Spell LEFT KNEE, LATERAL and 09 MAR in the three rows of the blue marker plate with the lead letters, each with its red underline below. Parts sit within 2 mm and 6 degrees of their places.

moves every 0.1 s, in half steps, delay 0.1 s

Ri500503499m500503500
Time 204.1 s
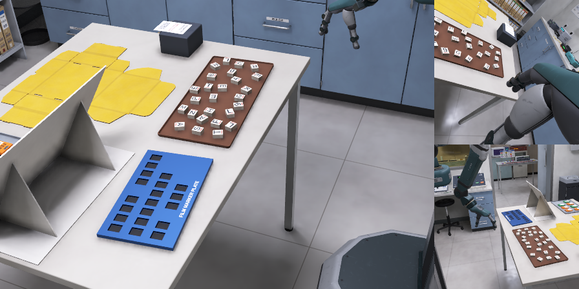C537 R575680600500600499438500578096t515488623i521606624m504606625e569549613

Ri501512494m500518495
Rm500522493
Ri501511494m500521491
Ri501509495m500520489
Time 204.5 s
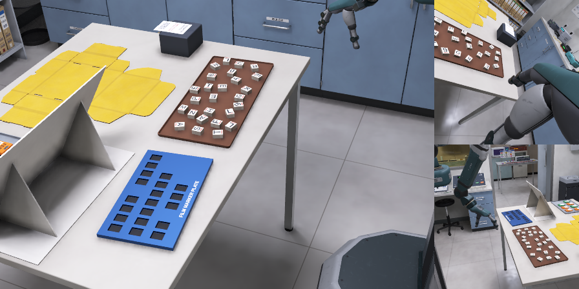C537 R575680600500600500438500578096t515488623i522613621m504625620e569549613

Rm500515491
Rm501511493
Rm501508495
Rm500507495
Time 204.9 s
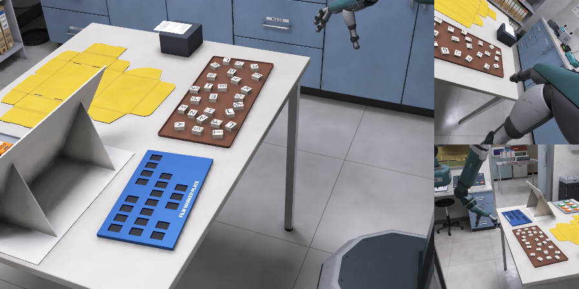C537 R575680600500600500438500578096t515488623i522618619m504644609e569549613

Rm500506495
Rm500506495
hold
hold
R497504508497500497500
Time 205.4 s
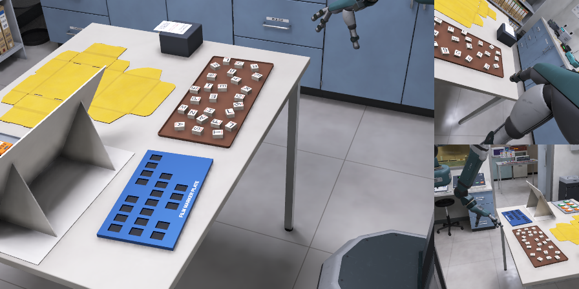C537 R575680600500600500438500578096t515488623i522618619m504653602e569549613

R492508517492502493500
R490508526486504489500
R487504534483504488500
R485496540483504486500
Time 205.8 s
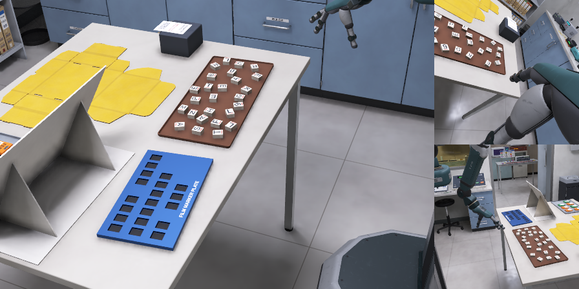C537 R573681603504600494439508579096t515487623i522618619m504654602e570545613

R486490542480504485500
R489480543479506483500
R491472544477506484500
R495462542478506486500
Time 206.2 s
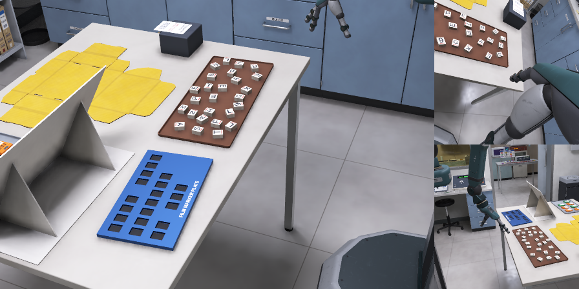C537 R571679611515597479444526579096t515488623i522618619m504654602e575533611

R498454538480506485500
R499444538478506486500
R504436538478506486500
R509430535478508486500
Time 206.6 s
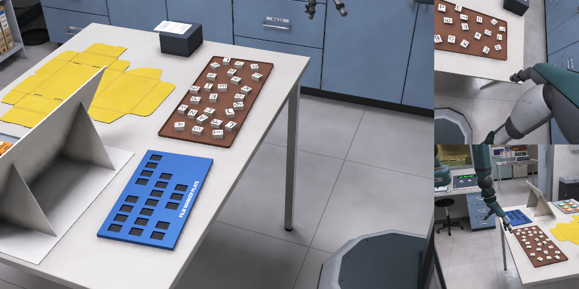C537 R570669619524590463451544575096t515488623i522618618m504654602e582522608

R513432529481508487500
R514446522485506491500
R512464517490504493500
R508482507
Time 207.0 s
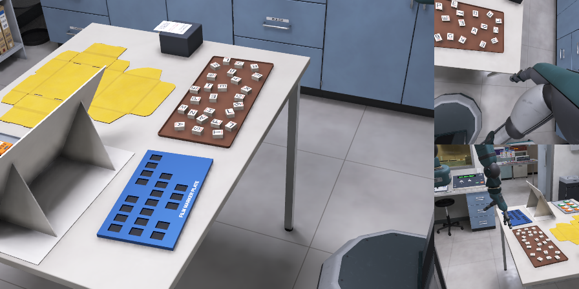C537 R573655625529582450459558571096t515488623i522618618m504654602e589513604

R502494504497502499500
hold
R499502498500500500500
hold
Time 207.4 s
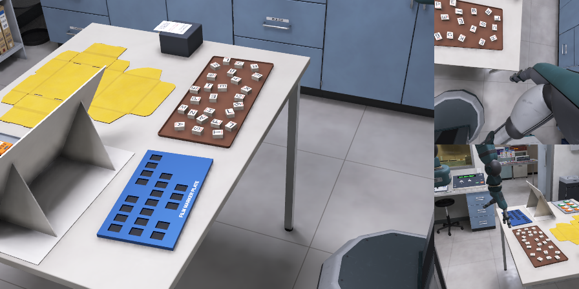C537 R574652626529580447462560570096t515488623i522618618m504654602e590512604

hold
B500500501
B503500507
B508500520
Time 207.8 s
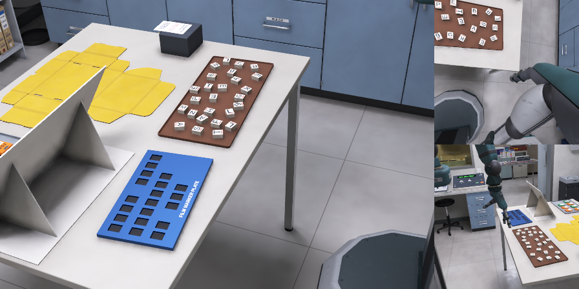C537 R573652626529580447461560570096t515488623i522618618m504654602e590512604

B513500535
B518501548
B522501559
B525502567
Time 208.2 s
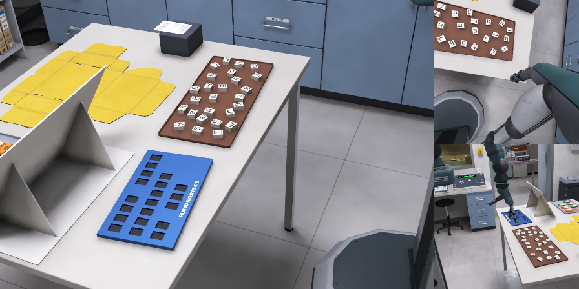C537 R558652620535580451453560565096t515488623i522619618m504654602e580512601

R497500499 B527502571
B528502572
R499500498 B527502571
B525502567
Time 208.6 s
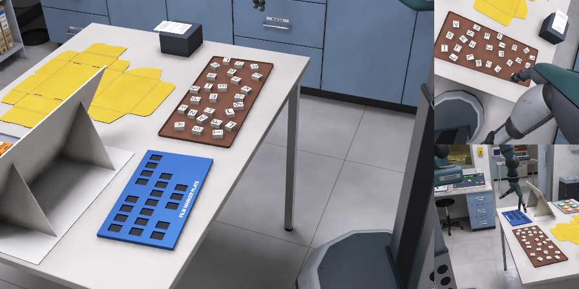C537 R532652604545580460440560553096t515488623i522619618m504654602e558512590

B523501559
B520501550
B515501540
B509501526
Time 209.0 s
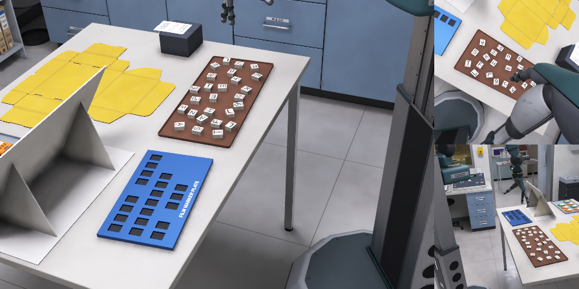C537 R514652587551580468432560542096t515488623i522619618m504654602e541512577

R503498503 B504500510
hold
hold
hold
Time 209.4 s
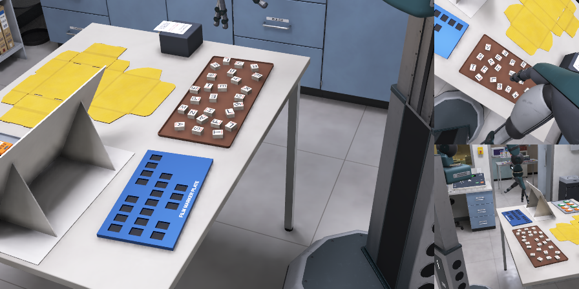C537 R511652584552580470431560540096t515488623i522619618m504654602e537512573

hold
hold
hold
hold
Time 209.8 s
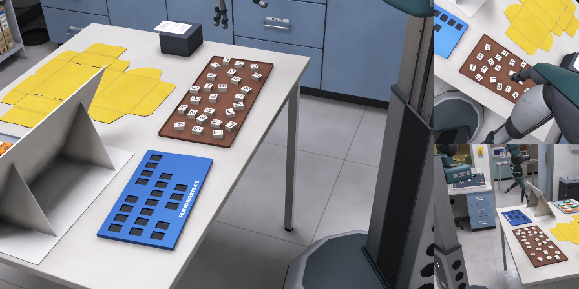C537 R511652584552580470431560540096t515488623i522619618m504654602e537512573

R500506500
R500516500e500516500
R500526500e502528499
R500534500e502536499
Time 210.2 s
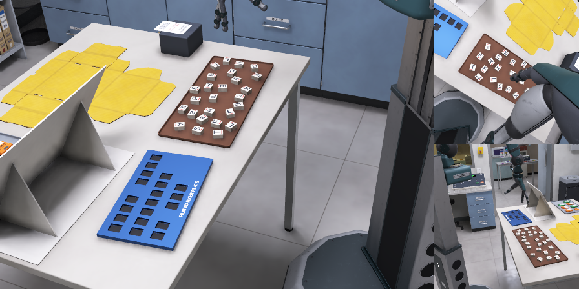C537 R511655584552580470431560540096t515488623i522619618m504654602e537514574

R500544500e496542502
R500548500e495546502
R500546500e496544502
R500542500e498542501
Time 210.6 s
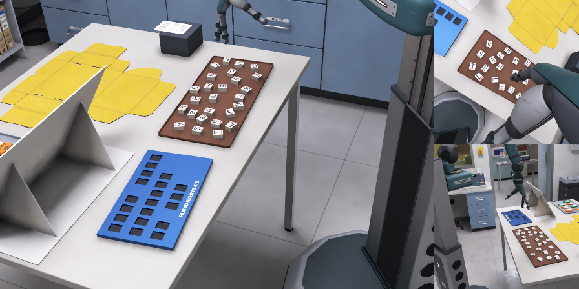C537 R511665584552580470431560540096t515488623i522619618m504654602e536523574

R500538500e502538499
R500538500e502540499
R500542500e500542500
R500542500e500542500
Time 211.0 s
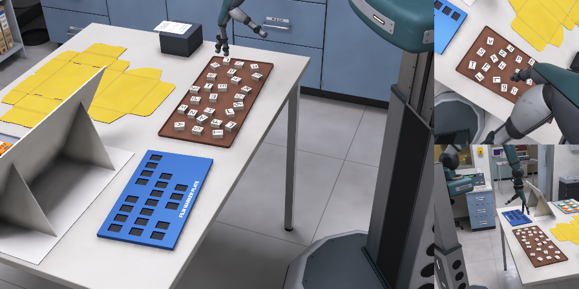C537 R511673584552580470431560540096t515488623i522619618m504654602e536532574

R500542500e500542500
R500542500e500542500
R500540500e500540500
R500540500e500540500
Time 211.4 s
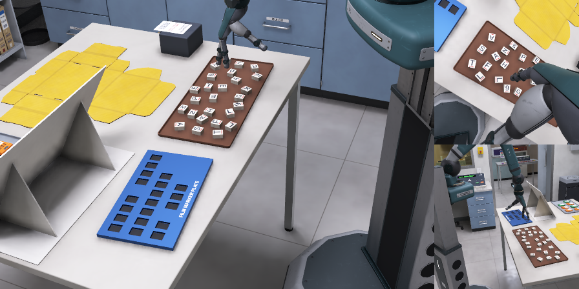C537 R511682584552580470431560540096t515487623i522620618m504654602e536541574

R500538500e502538499
R500538500e502540499
R500540500e502540499
R500542500e500542500
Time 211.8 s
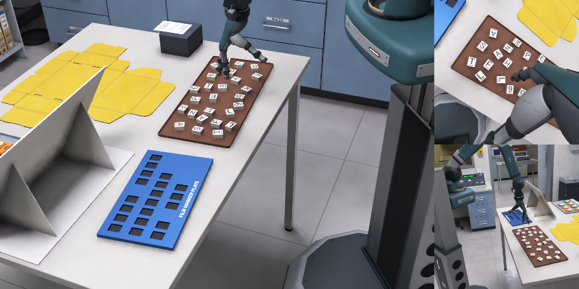C537 R511690584552580470431560540096t515487623i523620618m504654602e536550574

R500538500e502538499
R500530500e507532497
R502518499e506522495
hold
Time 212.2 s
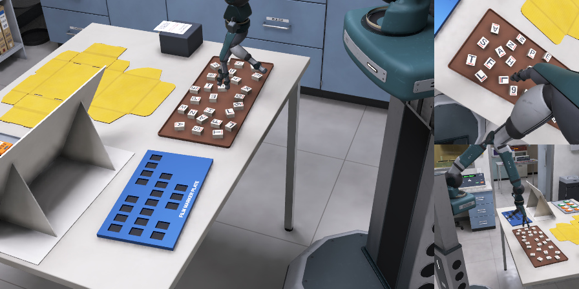C537 R511699584552580470431560540096t515487623i523620618m504654602e537558574

hold
hold
hold
hold
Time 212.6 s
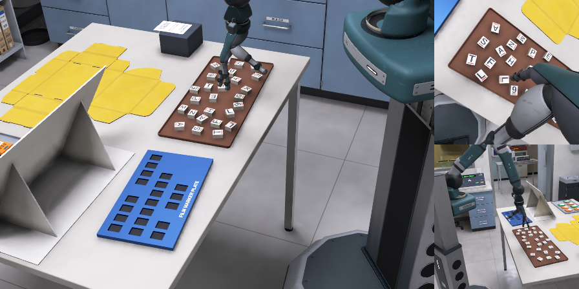C537 R511699584552580470431560540096t515487623i523620618m504654602e537559573

R501506502500516500500
R502512505500534500500
R505516511500554500500
R506520517500568500500
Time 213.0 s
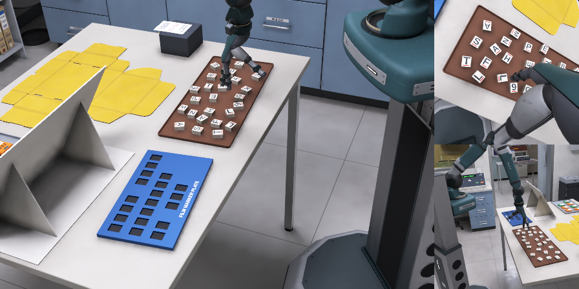C537 R511701584546580461439560551096t515487623i523620618m504654602e537560574

R502524523500578500500
R496526530500582500500
R492526536500584500500
R493524543501582502500
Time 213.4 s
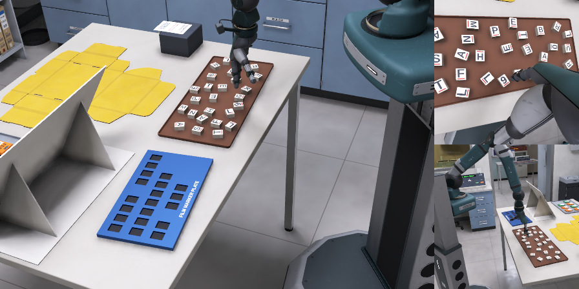C537 R510706589517580442478561577096t515488623i523620618m504654602e537564580

R491522548501578502500
R493522547500572500500
R496516539500556500500
R497510528500538500500
